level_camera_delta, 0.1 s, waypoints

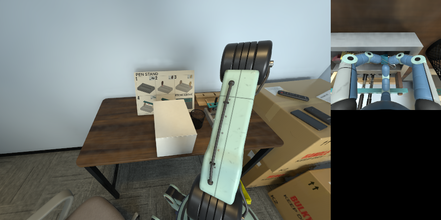R 359 602 589, -5 94 34, -92 -17 35, 14, tips 0 -19 133, 11 7 132, -12 7 131. Base. Head -58 42. Camera 1384, 0 67 74, 100 0 0

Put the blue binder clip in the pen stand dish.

R501499500500500500525t500489500i513507500m489507501 B500500500 E504500
